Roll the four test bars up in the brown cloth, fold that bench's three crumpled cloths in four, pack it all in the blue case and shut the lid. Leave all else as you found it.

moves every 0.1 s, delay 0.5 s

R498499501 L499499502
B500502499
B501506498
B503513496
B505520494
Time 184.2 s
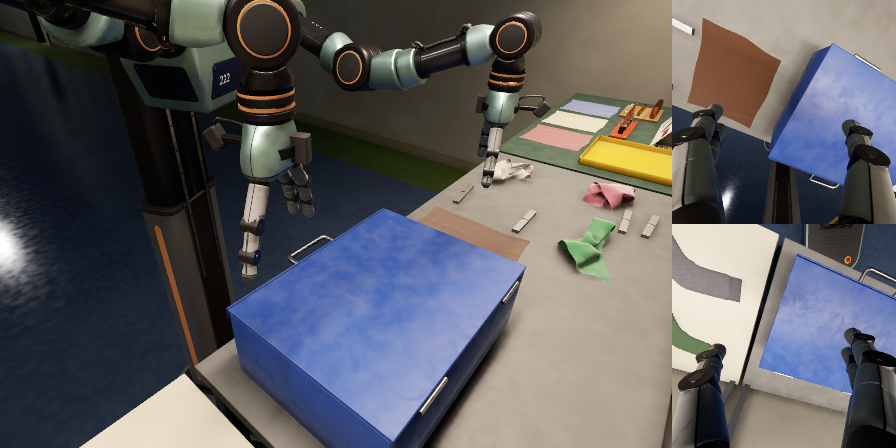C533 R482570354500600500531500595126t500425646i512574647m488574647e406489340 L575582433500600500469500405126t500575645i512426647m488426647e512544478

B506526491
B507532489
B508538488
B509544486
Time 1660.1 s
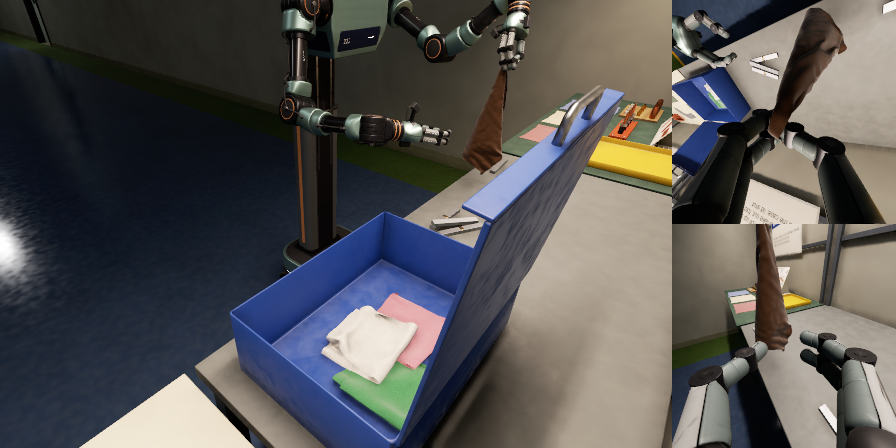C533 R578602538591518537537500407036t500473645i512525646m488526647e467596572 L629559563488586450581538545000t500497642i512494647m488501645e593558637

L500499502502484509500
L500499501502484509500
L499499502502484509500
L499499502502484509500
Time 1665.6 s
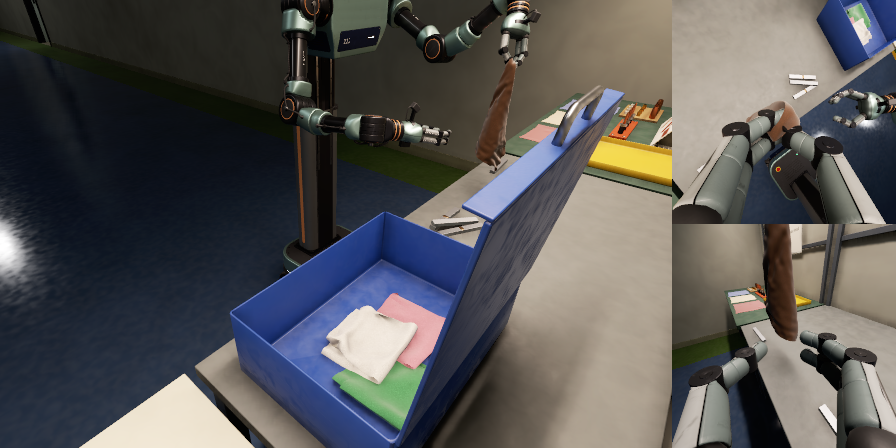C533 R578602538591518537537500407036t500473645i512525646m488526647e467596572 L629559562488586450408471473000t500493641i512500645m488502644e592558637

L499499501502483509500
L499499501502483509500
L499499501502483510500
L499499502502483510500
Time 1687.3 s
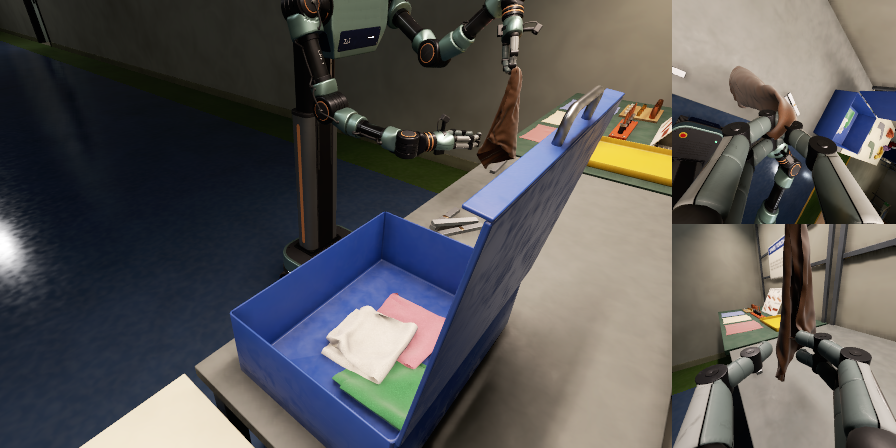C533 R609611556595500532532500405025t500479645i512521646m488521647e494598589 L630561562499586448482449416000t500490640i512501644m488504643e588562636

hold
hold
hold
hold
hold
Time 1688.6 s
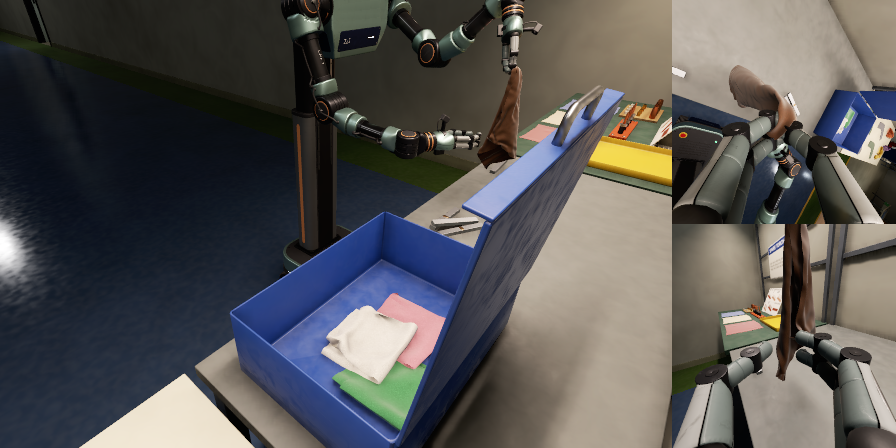C533 R609611556595500532532500405025t500479645i512521646m488521647e494598589 L630561562499586448482449416000t500490640i512501644m488504643e588562636

hold
hold
hold
hold
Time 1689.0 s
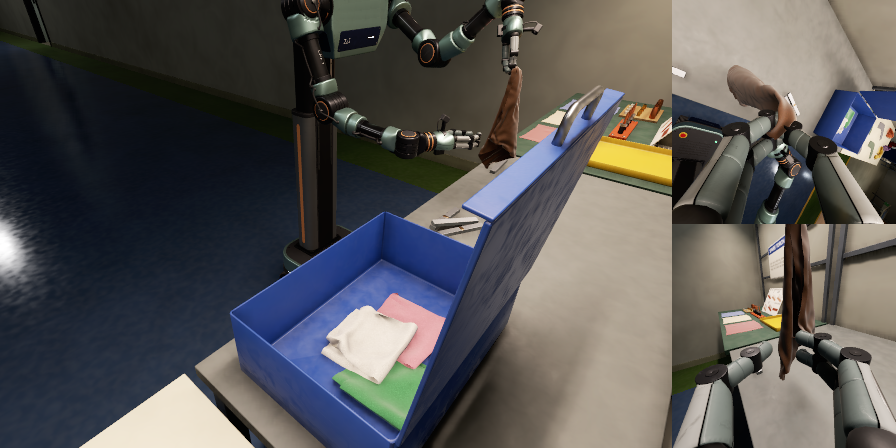C533 R609611556595500532532500405025t500479645i512521646m488521647e494598589 L630561562499586448482449416000t500490640i512501644m488504643e588562636

hold
hold
hold
hold
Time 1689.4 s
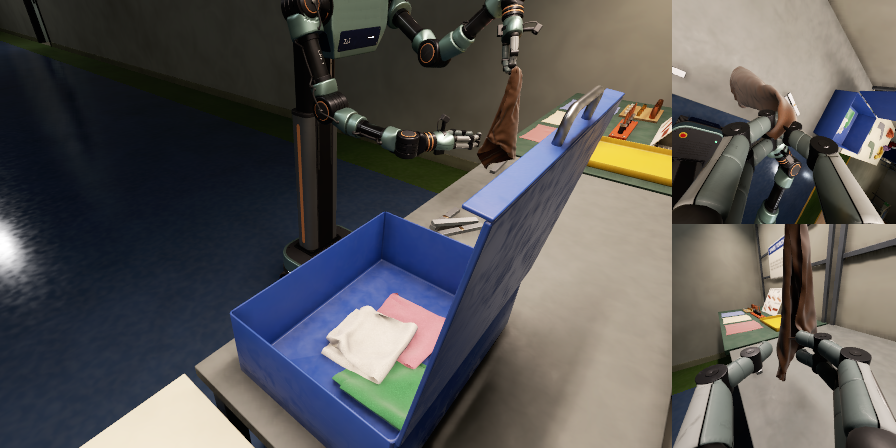C533 R609611556595500532532500405025t500479645i512521646m488521647e494598589 L630561562499586448482449416000t500490640i512502644m488504643e588562636

hold
hold
hold
hold
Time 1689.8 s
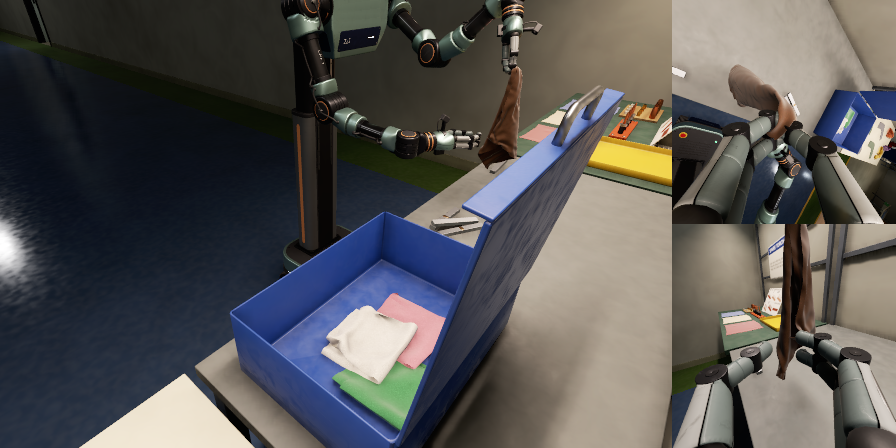C533 R609611556595500532532500405025t500479645i512521646m488521647e494598589 L630561562499586448482449416000t500490640i512501644m488504643e588562636

R501501498t500491500i500509500m500509500
R502502495500501500500t500482500i500518500m500517500
R502503493500502499500t500475500i500525500m500524500
R503503493500503499500t500480500i500520500m500520500
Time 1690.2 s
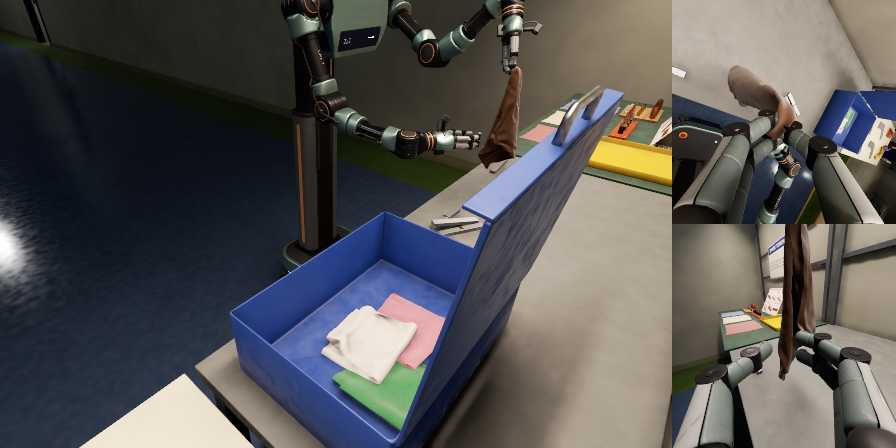C533 R609611556595500532532500405025t500479645i512521646m488521647e494598589 L630561562499586448482449416000t500490640i512501644m488504643e588562636

R503503493i500513500
R503503494500502500500
R502503493500502500500
R502503493500502499500
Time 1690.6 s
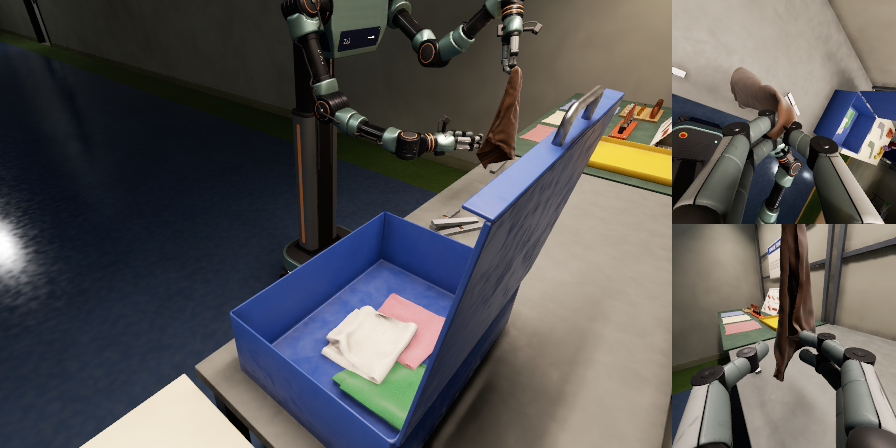C533 R609612554595500531531500405047t500467645i512531647m488531647e495597587 L630561562499586448482449416000t500490640i512502644m488504643e588562636

R502503493500502499500
R503503493500503500500
R503503494500503500500
R503502494500502499500
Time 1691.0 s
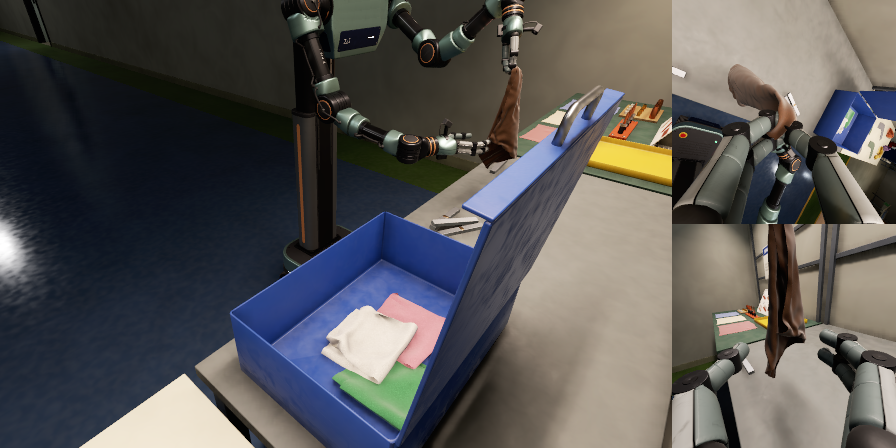C533 R611614551596499528528500404079t500452645i512548647m488547647e496596585 L630561562499586448482449416000t500490640i512501644m488504643e588562636

R502503494500502499500
R502503493500502500500
R503503493500502500500
R503503494500502499500
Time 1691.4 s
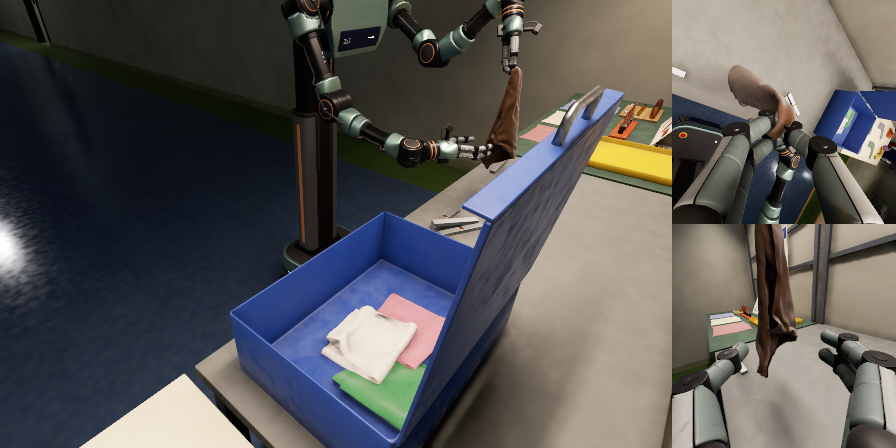C533 R612615547597498525525500403079t500451645i512548647m488547647e498595583 L630561562499586448482449416000t500490640i512501644m488504643e588562636

R502503494500502499500
R503502494500502500500
R505501497500502500500
R507500500
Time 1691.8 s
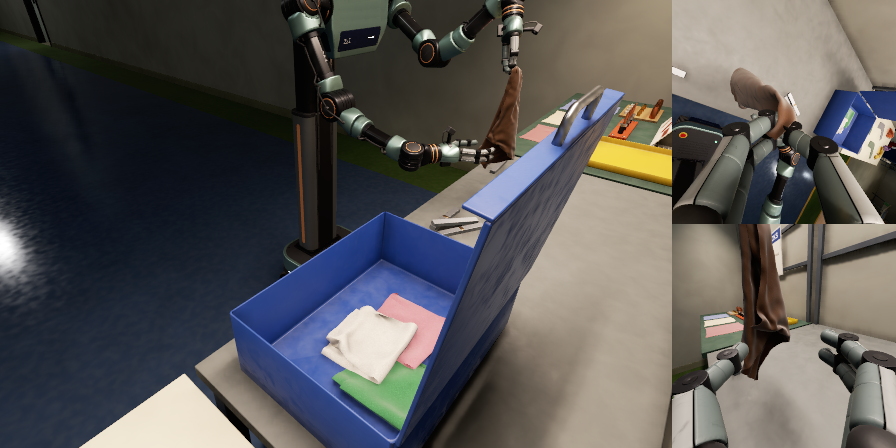C533 R614617544597497522522500403079t500451645i512548647m488547647e500593581 L630561562499586448482449416000t500490640i512502644m488504643e588562636

R509499502
R510499503
R511498504
R511498504
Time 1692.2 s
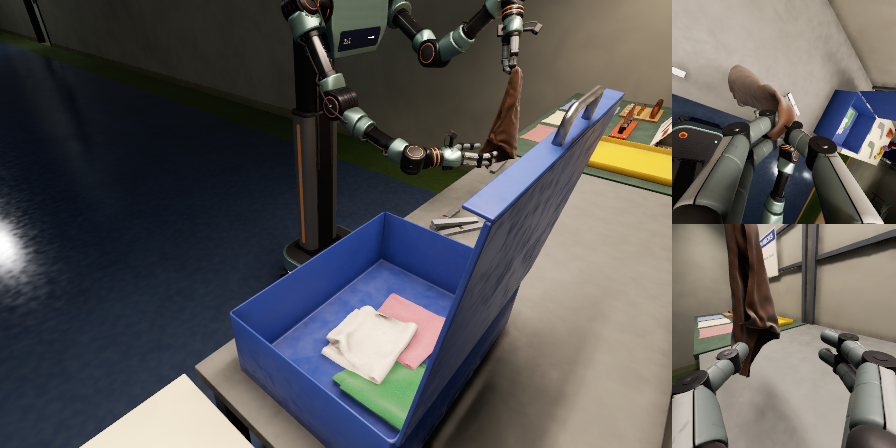C533 R615619541598496520520500402079t500451645i512548647m488547647e503591579 L630561562499586448482449416000t500490640i512501644m488504643e588562636

R510498504
R510498504
R510498503
R510498503
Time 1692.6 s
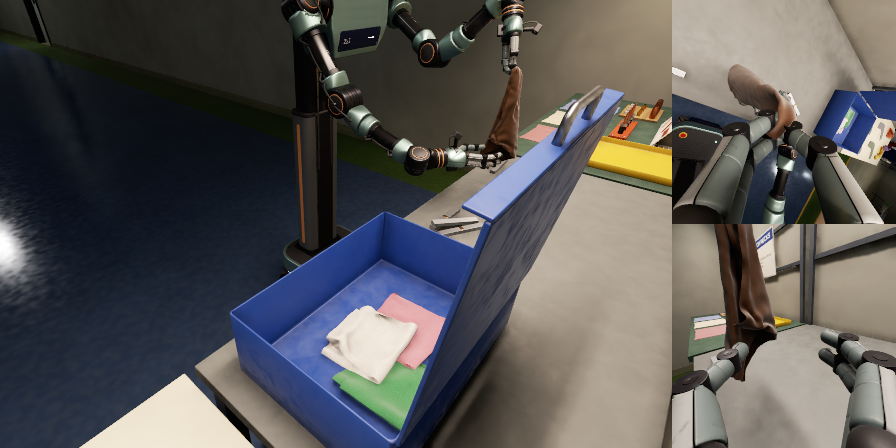C533 R620619541598496519519500402079t500451645i512548647m488547647e507588577 L630561562499586448482449416000t500490640i512501644m488504643e588562636

R509497504
R508495504
R504494503
R501492502
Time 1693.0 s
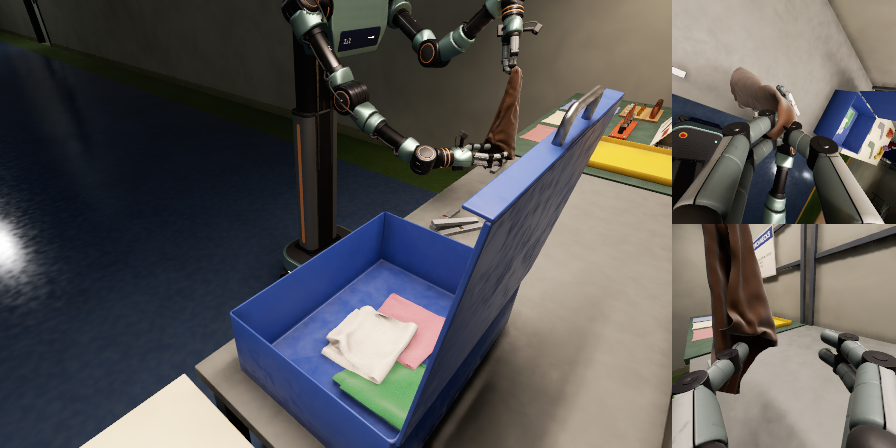C533 R625619543598496519519500402079t500451645i512548647m488547647e512584576 L630561562499586448482449416000t500490640i512502644m488504643e588562636

R499491501
R499491501
R500491501
R500491501
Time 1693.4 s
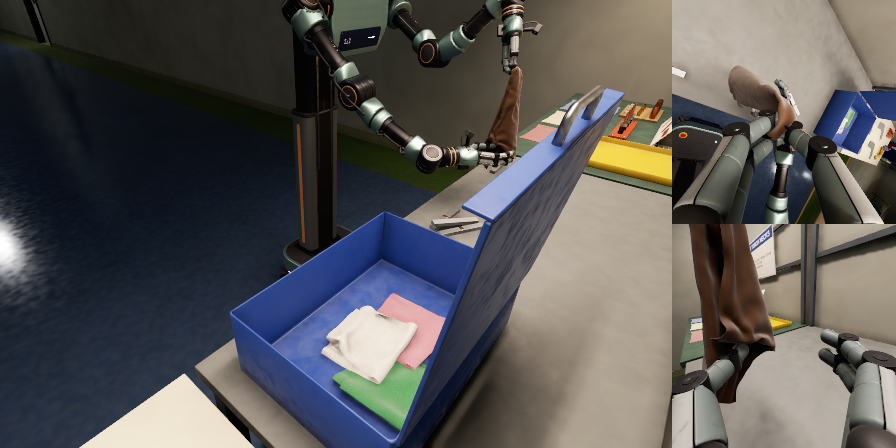C533 R629618543598496519519500402079t500451645i512548647m488547647e516581574 L630561562499586448482449416000t500490640i512501644m488504643e588562636

hold
hold
hold
hold
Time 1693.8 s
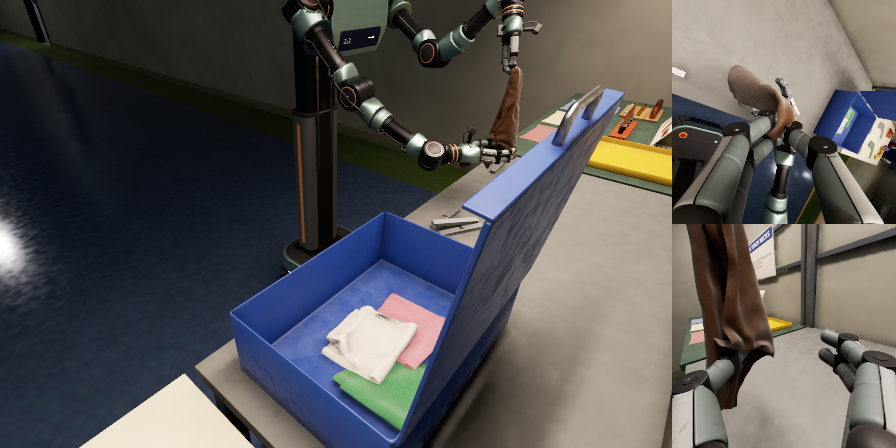C533 R629615543598496519519500402079t500451645i512548647m488547647e514583576 L630561562499586448482449416000t500490640i512501644m488504643e588562636

hold
R499498502
hold
hold
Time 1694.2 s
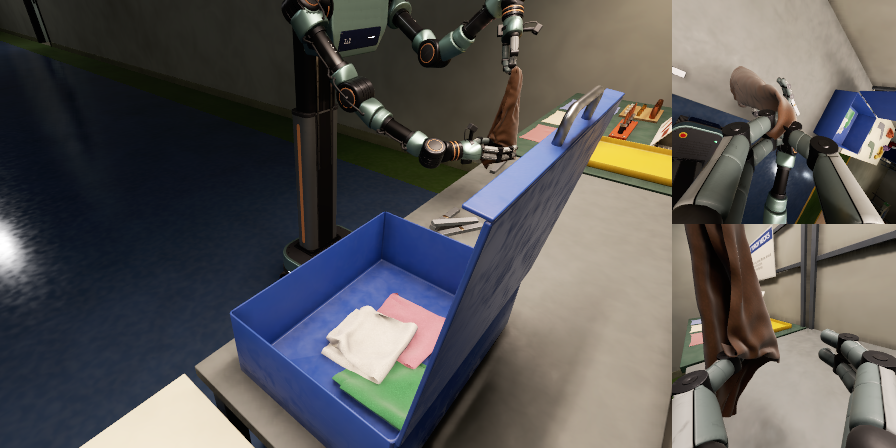C533 R630614543598496519519500402079t500451645i512548647m488547647e514583576 L630561562499586448482449416000t500490640i512502644m488504643e588562636

hold
hold
hold
hold
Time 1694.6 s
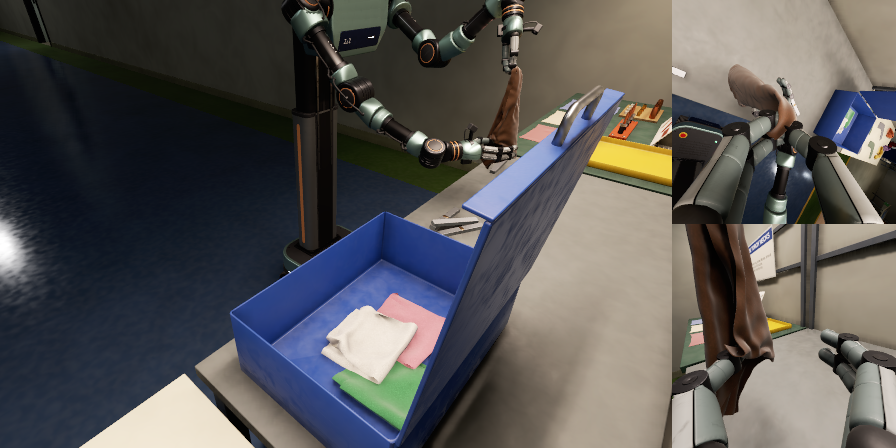C533 R630614543598496519519500402079t500451645i512548647m488547647e514583577 L630561562499586448482449416000t500490640i512501644m488504643e588562636

hold
R498497502t500505500i500497500m500497500
R498496502t500506500i500495500m500495500
R498496503
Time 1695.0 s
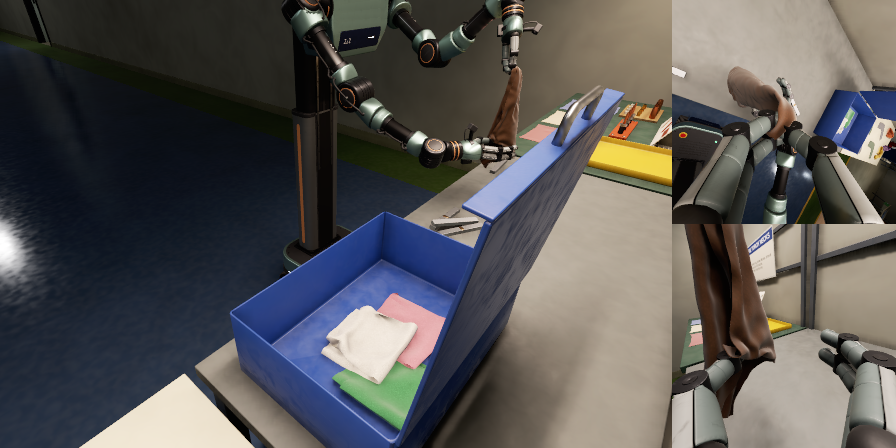C533 R630614543598496519519500402079t500451645i512548647m488547647e514583577 L630561562499586448482449416000t500490640i512501644m488504643e588562636

R499495504t500505500i500495500m500495500
R499496504t500504500i500495500m500495500
R499495504t500504500i500495500m500495500
R498496504t500505500i500495500m500495500
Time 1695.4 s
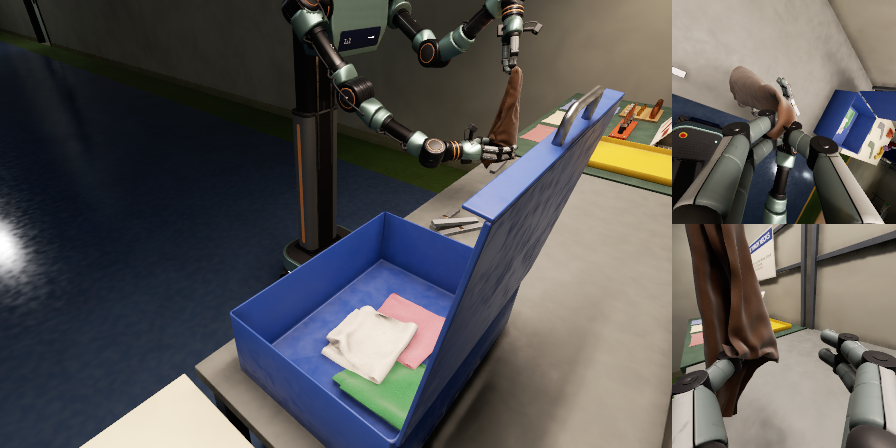C533 R630614544598496519519500402076t500453645i512547647m488546647e513584577 L630561562499586448482449416000t500490640i512502644m488504643e588562636

R498495504t500505500i500495500m500495500
R498496504t500505500i500495500m500495500
R499496504t500505500i500495500m500495500
R499496504t500505500i500495500m500495500
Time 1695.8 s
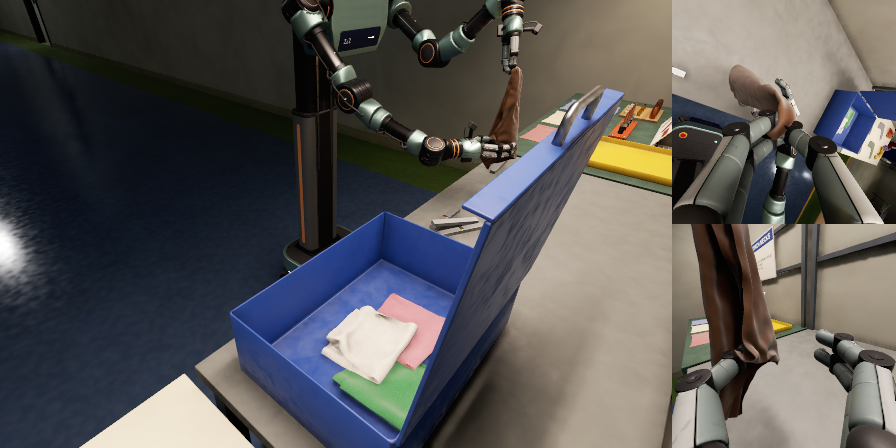C533 R630613544598496519519500402064t500459645i512541647m488540647e513585579 L630561562499586448482449416000t500490640i512501644m488504643e588562636

R499495504t500505500i500495500m500495500
R498497504t500505500i500495500m500495500
R498498504t500505500i500495500m500494500
R498499504t500505500i500495500m500494500
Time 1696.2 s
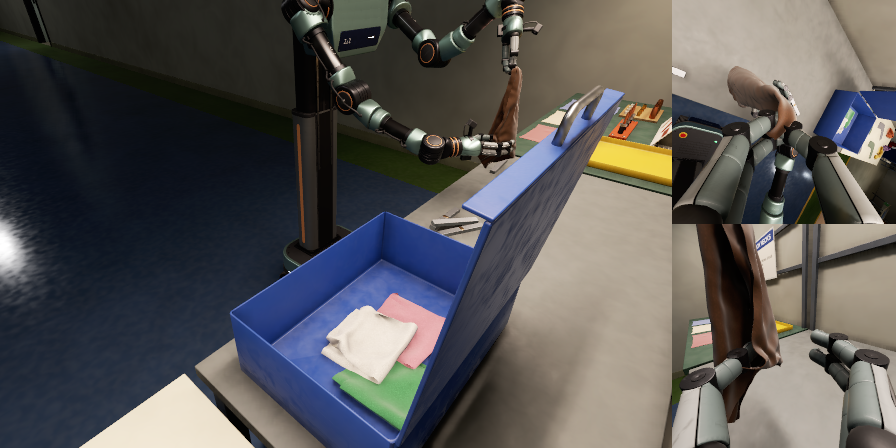C533 R629612546598496519519500402053t500465645i512536647m488535647e512587580 L630561562499586448482449416000t500490640i512501644m488504643e588562636

R498499504t500505500i500495500m500494500
R498498504t500505500i500495500m500494500
R498498504t500505500i500495500m500494500
R498498505t500505500i500495500m500494500
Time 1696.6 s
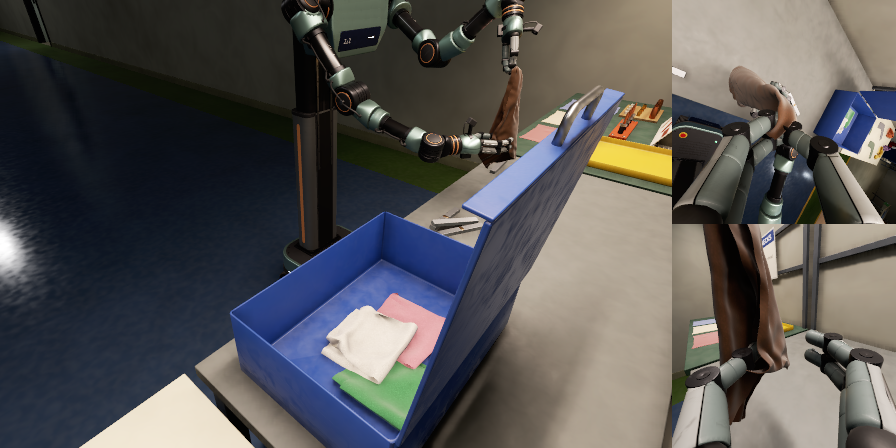C533 R629611547598496519519500402042t500471645i512530647m488529647e511588582 L630561562499586448482449416000t500490640i512502644m488504643e588562636

R498499505t500505500i500495500m500494500
R498499504t500505500i500495500m500494500
R499498504t500505500i500495500m500494500
R499498505t500505500i500495500m500494500
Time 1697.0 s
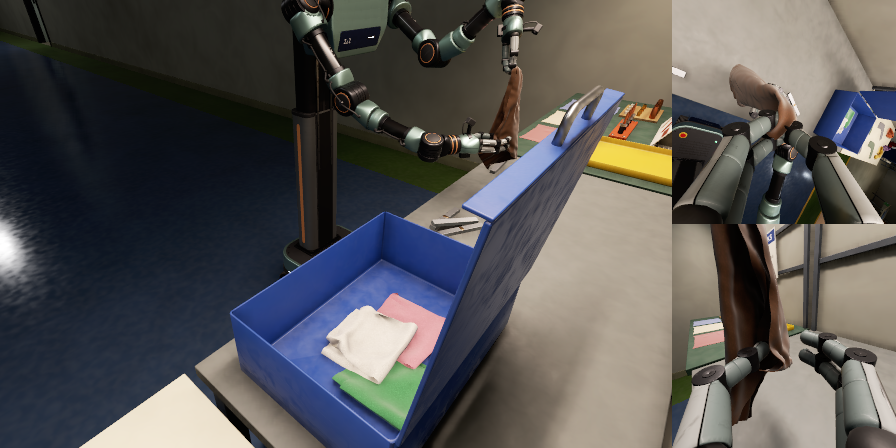C533 R629611548598496519519500402030t500476645i512524647m488522647e510589583 L630561562499586448482449416000t500490640i512501644m488504643e588562636

R498499505t500505500i500495500m500494500
R498499504t500505500i500495500m500494500
R498498504t500505500i500495500m500494500
R498498506t500505500i500495500m500494499
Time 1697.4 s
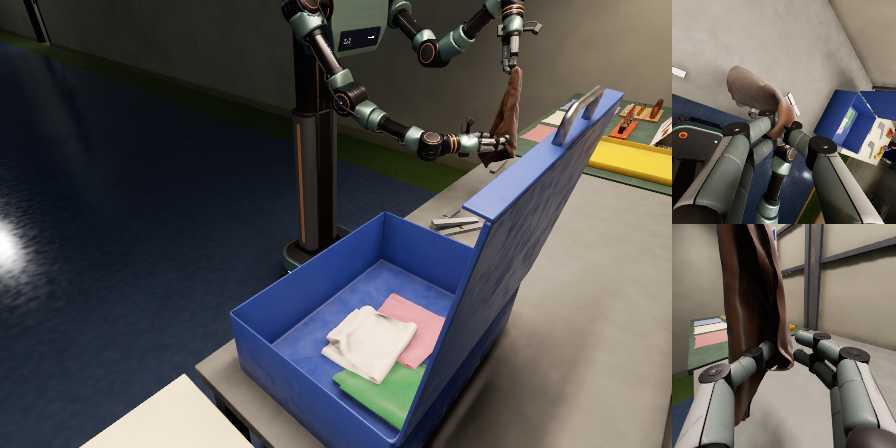C533 R628611549598496519519500402018t500482645i512519647m488516647e510589584 L630561562499586448482449416000t500490640i512501644m488504643e588562636

R498499508t500505500i500495500m500494499
R498498508t500505500i500495500m500494500
R498498506t500505500i500494500m500495500
Rt500506500i500494500
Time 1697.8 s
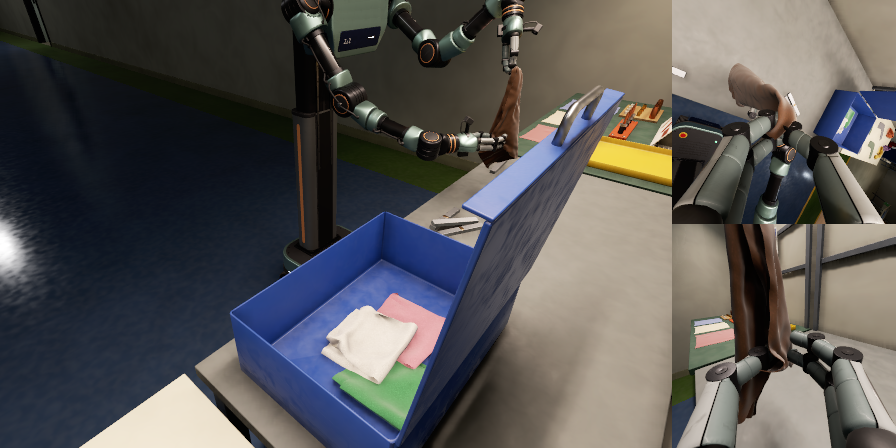C533 R628611551598496519519500402006t500488645i512513647m488509647e509590586 L630561562499586448482449416000t500490640i512502644m488504643e588562636

Rt500504499i500494499
R499499501t500508497i500495498m500492497
Rt500520489i500485493m500482491
Rt500530481i500477487m500474485
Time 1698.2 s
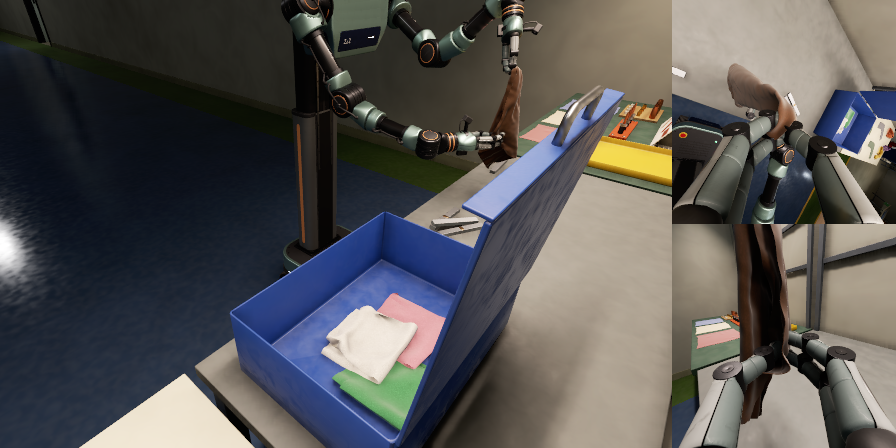C533 R628611553598496519519500402000t500492646i512508647m488505648e508591588 L630561562499586448482449416000t500490640i512501644m488504643e588562636

Rt500533477i500475485m500471483
hold
Rm500473484
Rt500531479
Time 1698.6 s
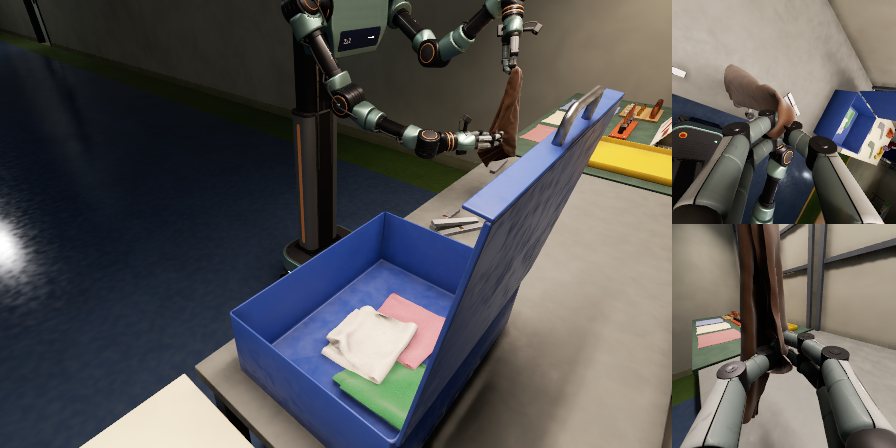C533 R628611554598496519519500402000t500493647i512505647m488505649e508592588 L630561562499586448482449416000t500490640i512501644m488504643e588562636

hold
hold
hold
hold
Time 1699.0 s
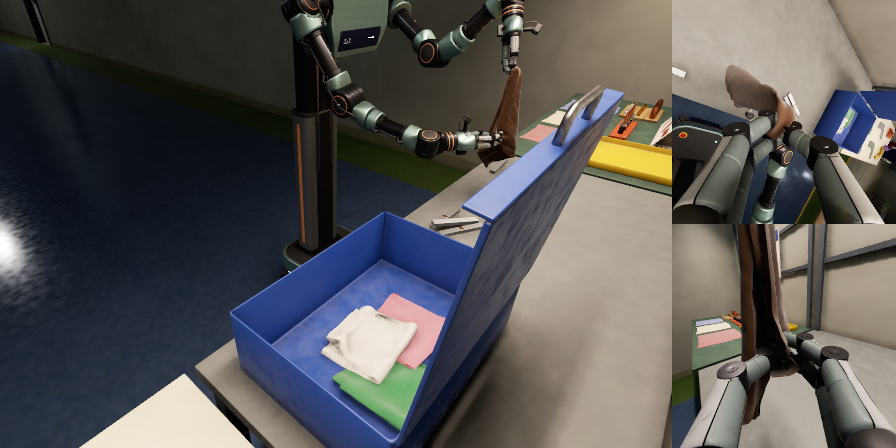C533 R628611554598496519519500402000t500495646i512503646m488502647e508592588 L630561562499586448482449416000t500490640i512502644m488504643e588562636

hold
hold
Rt500529480
hold
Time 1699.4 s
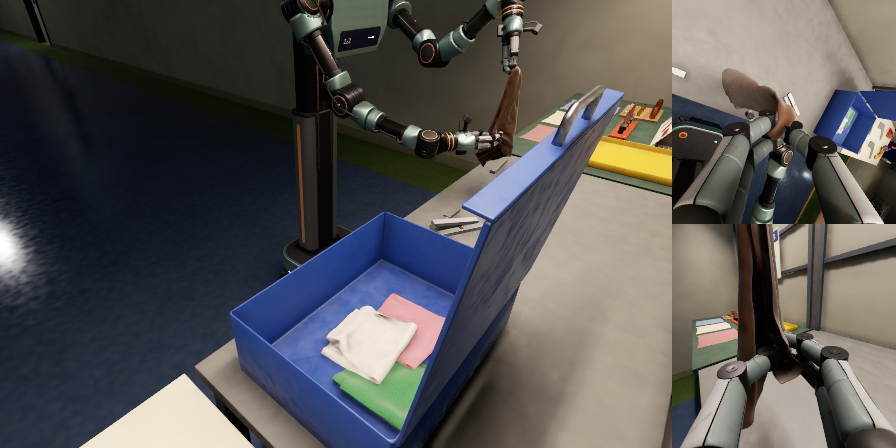C533 R628611554598496519519500402000t500496645i512503646m488502647e508592588 L630561562499586448482449416000t500490640i512501644m488504643e588562636

hold
hold
R495496498498499502500 L499499503499507497500
R492494496495499505500 L500499504499513494500
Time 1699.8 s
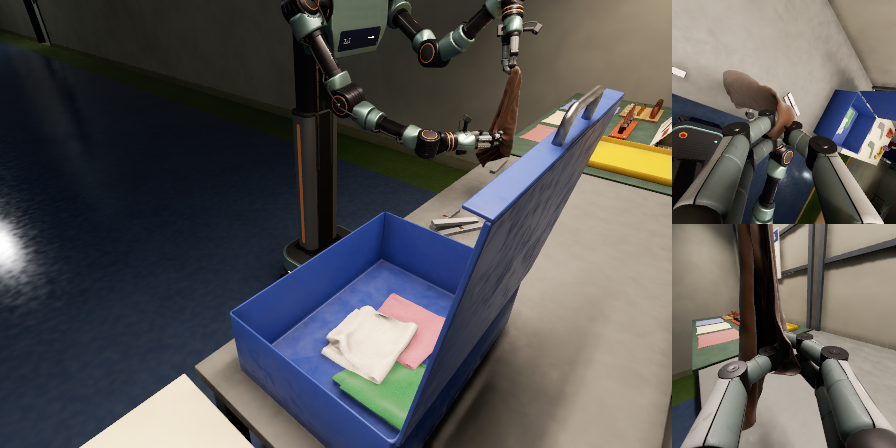C533 R628611554598496519519500402000t500497645i512503646m488502647e508592588 L630561562499586448482449416000t500490640i512501644m488504643e588562636

R491493495494498506500 L501500504499514493500
R492493494494498506500 L501499504499514493500
R491493494494498506500 L501500504498515493500
R491493494494498506500 L501500505498515493500
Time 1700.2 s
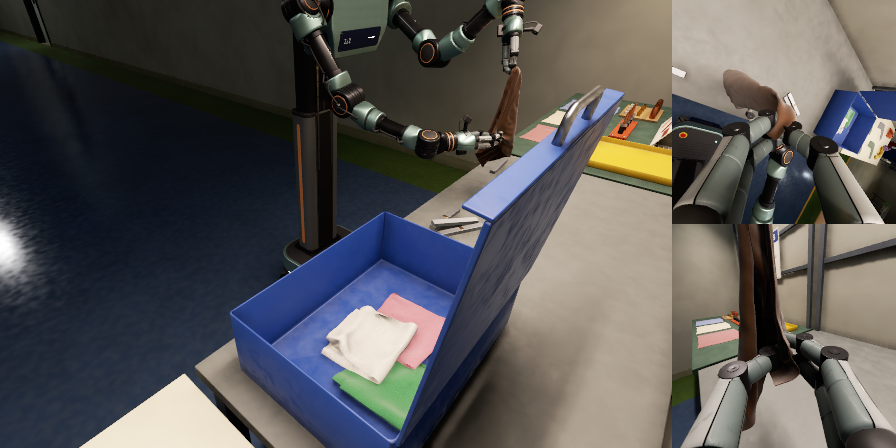C533 R628611554598497519519500402000t500498645i512503646m488502647e507592588 L630561562499586448481449416000t500490640i512502644m488504643e588562637

R491492494495498506500 L501501505498515493500
R491491493495498506500 L501501505498515492500
R490491494494498506500 L501501505498514492500
R490491493494498506500 L501501505498514493500
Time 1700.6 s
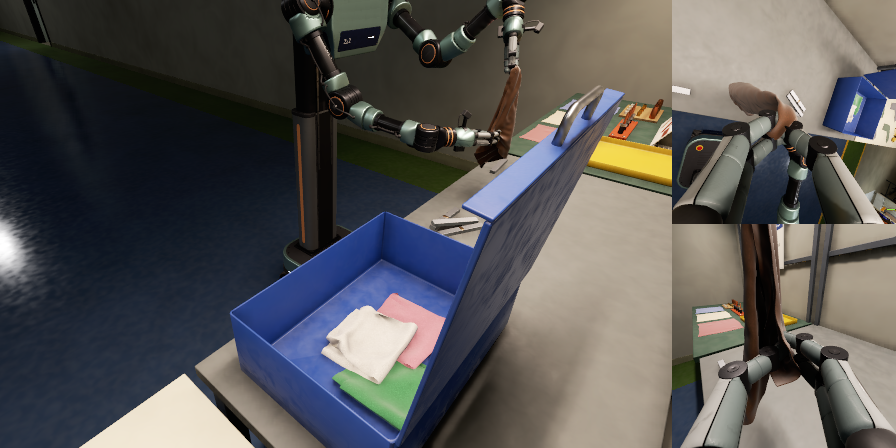C533 R624608551597507522522493403000t500498645i512503646m488502647e505593587 L631561563496585447459451423000t500490640i512501644m488504643e590562638

R491491493494497506500 L501502505498515493500
R491490494494497506500 L502502505498515493500
R491490494494497506500 L502503505498514492500
R490490493494497506500 L502503505498514492500
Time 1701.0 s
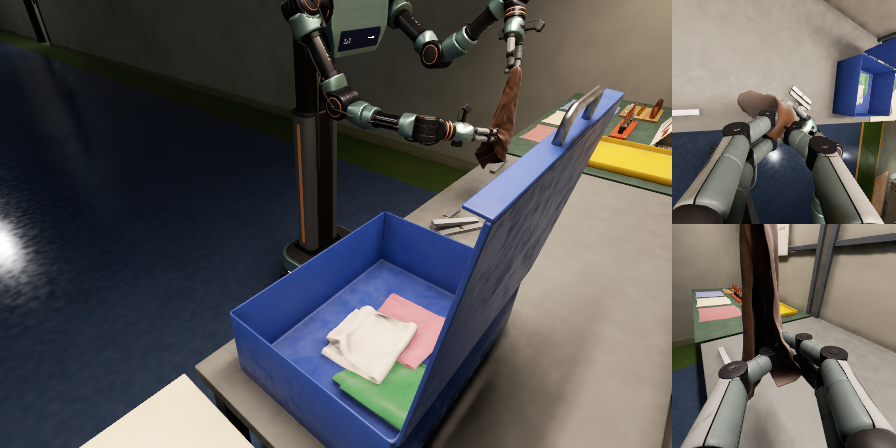C533 R621606548596517523526488404000t500498645i512502646m488502647e503593585 L631562565494584446438455436000t500490640i512501644m488504643e591564640

R491489493495497506500 L501503505498514493500
R491489494495497506500 L501503505498514493500
R491488494494497506500 L501504505497515492500
R491488494494496506500 L502505505497515492500
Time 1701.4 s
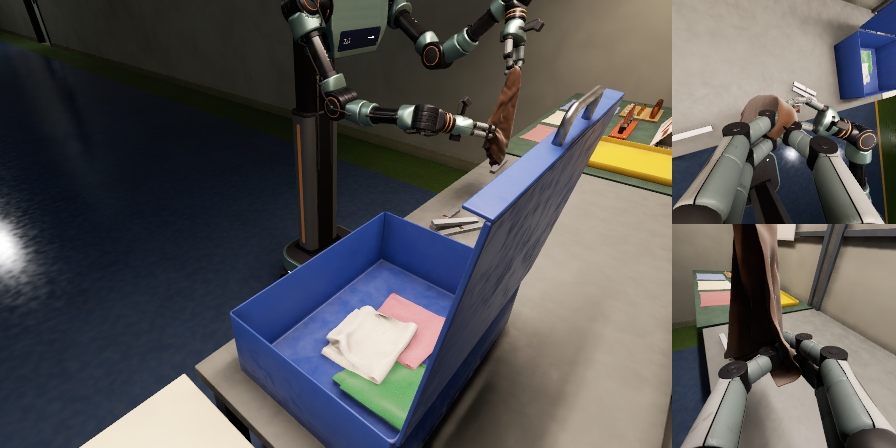C533 R617603545593527525530482406000t500498644i512502646m488502647e502593582 L632564566491583445422460452000t500490640i512502644m488504643e593565642

R491488494495496505500 L502505505497514492500
R491488494495496505500 L501505504497514492500
R491488494494496506500 L500505503497514492500
R491488495494496506500 L501505503497514493500
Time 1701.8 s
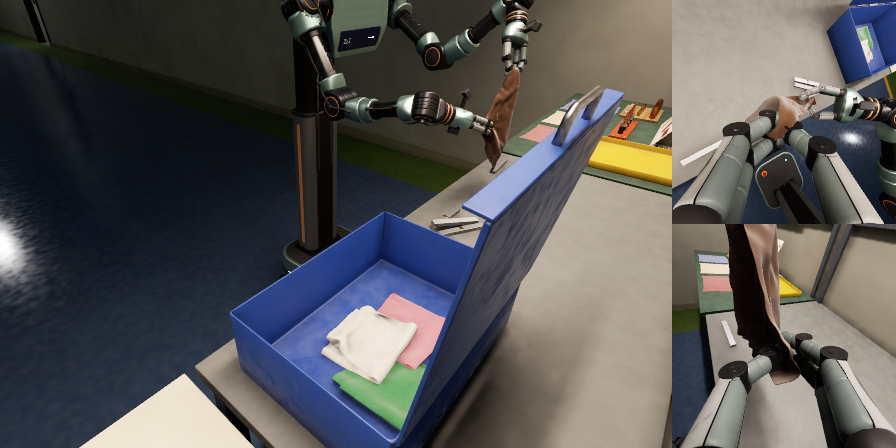C533 R613599542589537526536478409000t500498644i512503646m488502647e502591578 L633565568489583445410468470000t500490640i512502644m488504643e594566644

R492487496495496506500 L501505504497514493500
R493488496495496506500 L500505504497514492500
R493487496495496506500 L500506503496514492500
R492487496495496506500 L500505502496514492500
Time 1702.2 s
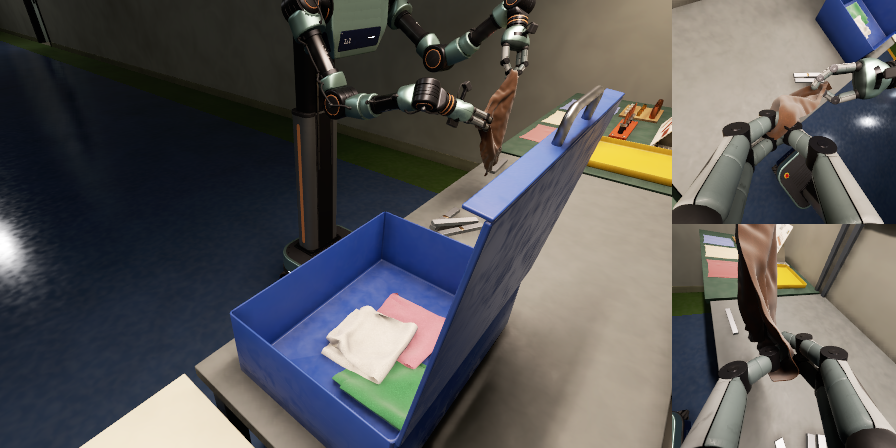C533 R610595539584546528543474414000t500498644i512503646m488502647e503589574 L634568569487582444403479492000t500490640i512502644m488504643e595567646

R493487496495496506500 L499505502497514492500
R493488496495496506500 L499505502497514492500
R494488497495495506500 L499506502496514492500
R494488497495495506500 L499505502496514492500
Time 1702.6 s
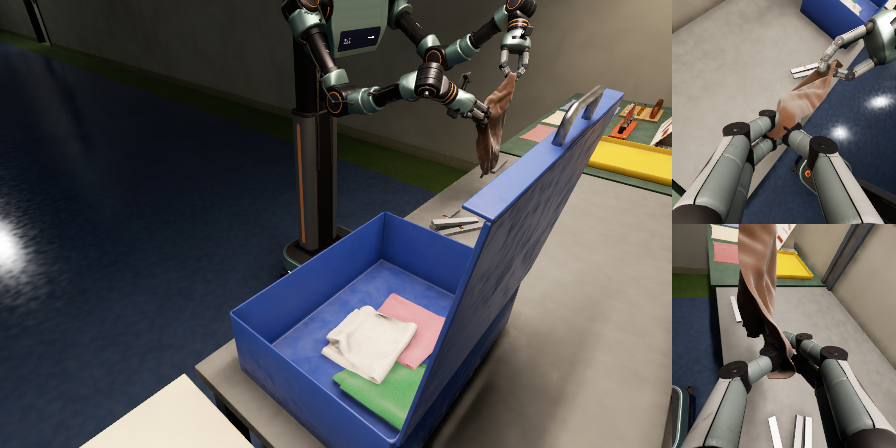C533 R607590537578555529550471418000t500499644i512503646m488502647e506585570 L635570570484581443401490513000t500490640i512502644m488504643e596569648

R494488498496495506500 L499505502496514492500
R494488498496496506500 L498504501496514492500
R494488498496495506500t500526482 L498504501496514492500
R494489498495495505500 L498504500496513492500
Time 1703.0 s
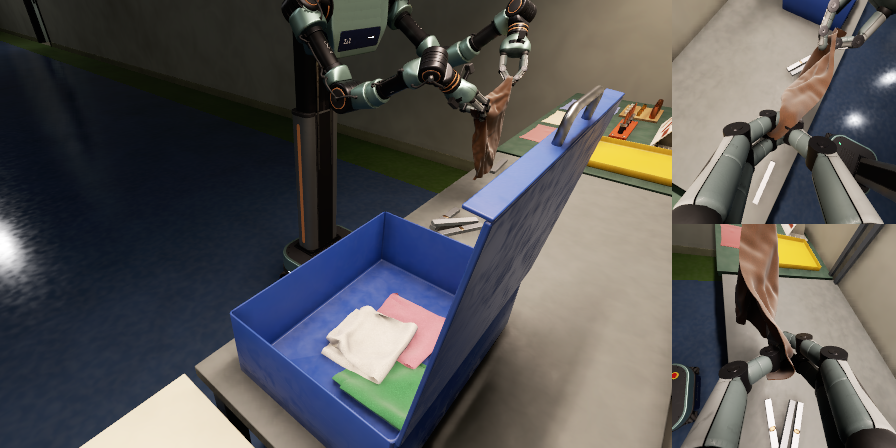C533 R604586535572563529557471423000t500499644i512503647m488502648e509581567 L635573571482580443405502532000t500490640i512502644m488504643e596570650

R495489498495495505500 L498504501496513492500
R495490498496495506500 L498504501496513492500
R496493499 L498502501497508495500
hold
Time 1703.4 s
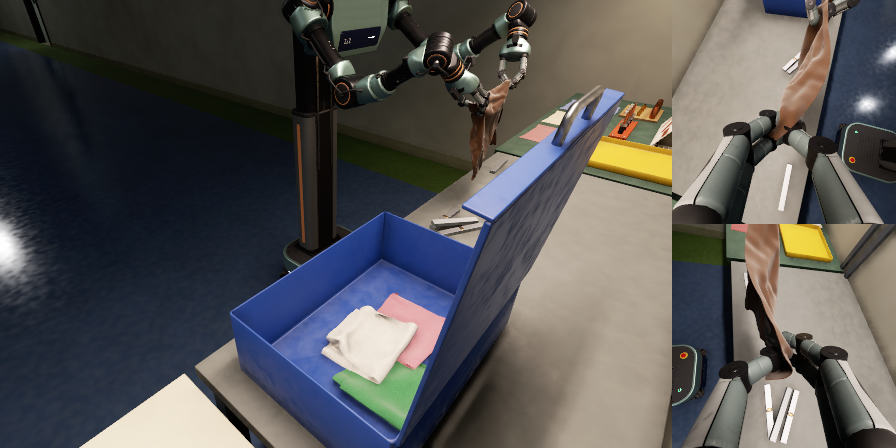C533 R601581533564571529564471429000t500499644i512503647m488503648e512576564 L635576571479579442415515551000t500490640i512502644m488504643e596571651

hold
hold
L499499501
hold
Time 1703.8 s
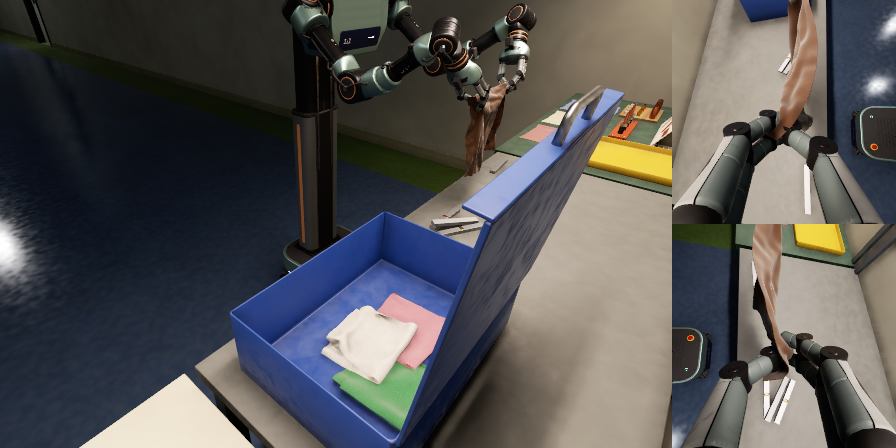C533 R599578532556577529572472436000t500500643i512503647m488503648e515572562 L634578571478578442428527564000t500490640i512503644m488504643e596572652

hold
hold
hold
R499498501
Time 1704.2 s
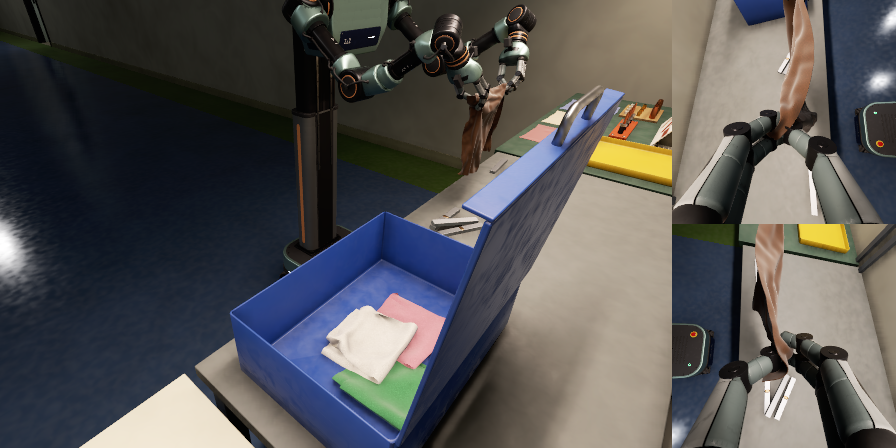C533 R599578532556577529572473436000t500500643i512503647m488503648e515572562 L634578571478578441428528564000t500490640i512503644m488504643e596572652

hold
hold
hold
hold
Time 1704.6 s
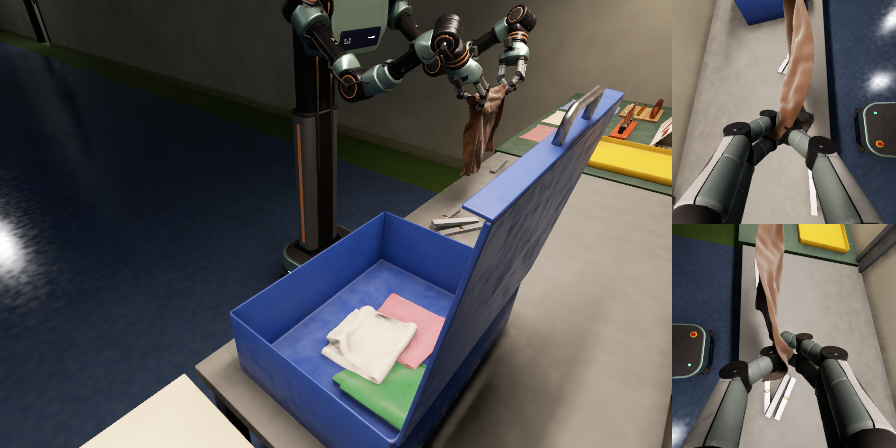C533 R599578532556577529572473436000t500500643i512503647m488503648e515572562 L634578571478578441428528564000t500490640i512502644m488504643e596572652

hold
hold
hold
hold
hold
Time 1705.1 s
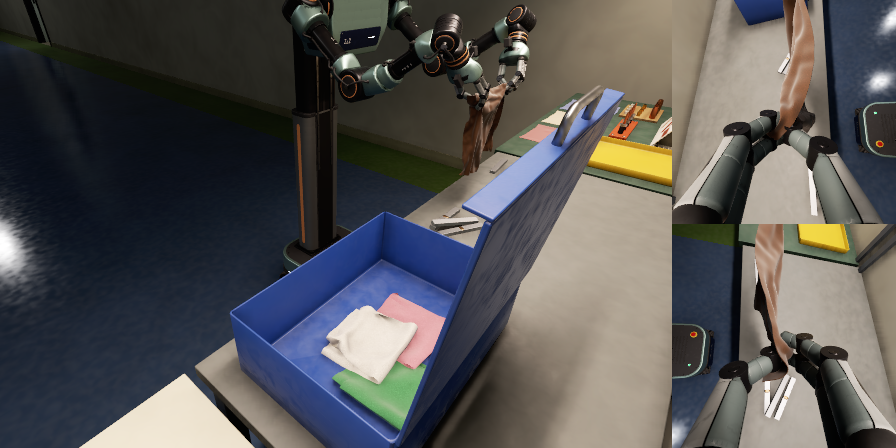C533 R599577532556577529572473436000t500500643i512503647m488503648e515572562 L634578571478578441428528564000t500490640i512503644m488504643e596572652

hold
hold
hold
hold
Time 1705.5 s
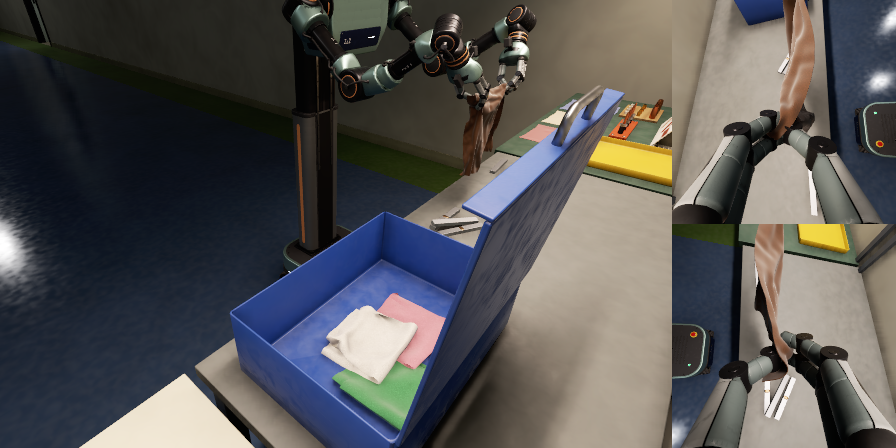C533 R599577532556577529572473436000t500500643i512503647m488503648e515572562 L634578571478578441428528564000t500490640i512502644m488504643e596572652

hold
hold
hold
hold
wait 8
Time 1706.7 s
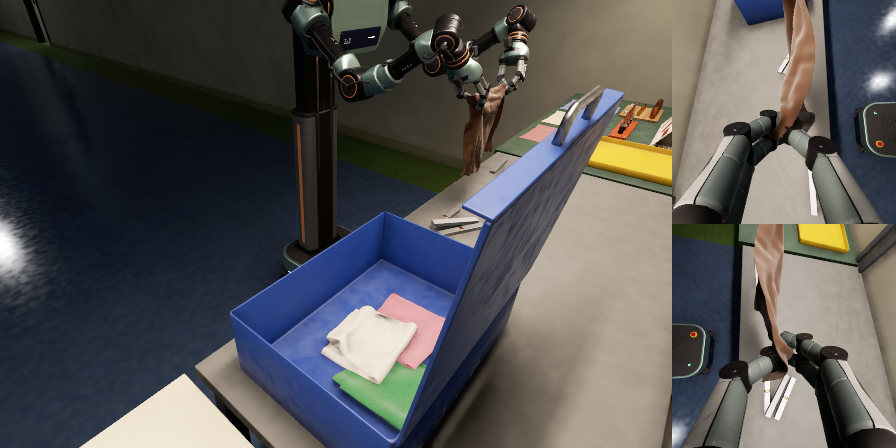C533 R599577532556577529572473436000t500499643i512503647m488503648e515572562 L634578571478578441428528564000t500490640i512503644m488504643e596572652

hold
hold
hold
hold
hold
